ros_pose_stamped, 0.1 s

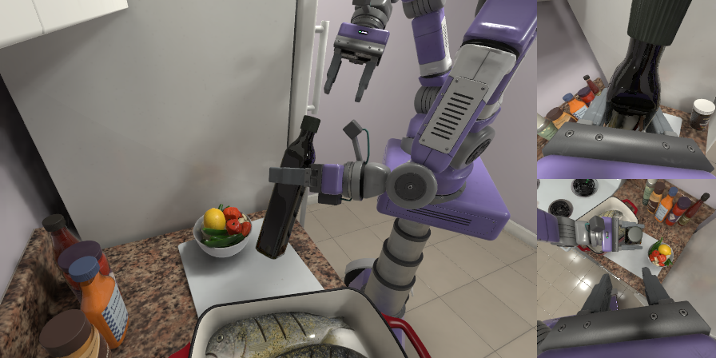R 284 304 428, 11 56 -82, 99 -1 13, 54. L 353 449 289, 97 -8 -22, -17 -88 -45, 56. Camera 210 878 567, 32 -78 -54, -92 -39 2
right_pose: {position: {x: 0.2837, y: 0.3037, z: 0.4279}, orientation: {x: -0.663, y: -0.686, z: -0.251, w: 0.161}}
right_gripper: {position: 0.0538}
left_pose: {position: {x: 0.3532, y: 0.4488, z: 0.2889}, orientation: {x: -0.751, y: 0.214, z: -0.613, w: 0.123}}
left_gripper: {position: 0.0564}

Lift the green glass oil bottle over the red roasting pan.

right_pose: {position: {x: 0.2895, y: 0.3333, z: 0.4247}, orientation: {x: -0.678, y: -0.683, z: -0.234, w: 0.139}}
left_pose: {position: {x: 0.3350, y: 0.4309, z: 0.2745}, orientation: {x: -0.741, y: 0.249, z: -0.610, w: 0.129}}
left_gripper: {position: 0.0468}
